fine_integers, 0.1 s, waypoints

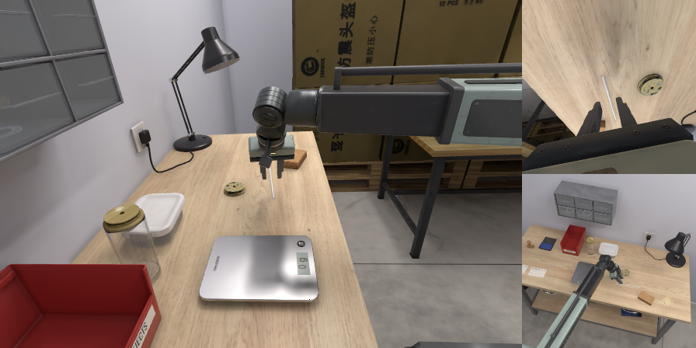R 751 -281 68, 5 -49 -87, 100 9 0, 32. Camera 715 415 439, 8 -88 -47, -100 -6 -6
75106,-28095,6786,18293,20066,-4856,3200

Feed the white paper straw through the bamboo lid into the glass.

75013,-27630,6690,18332,20081,-4639,3200
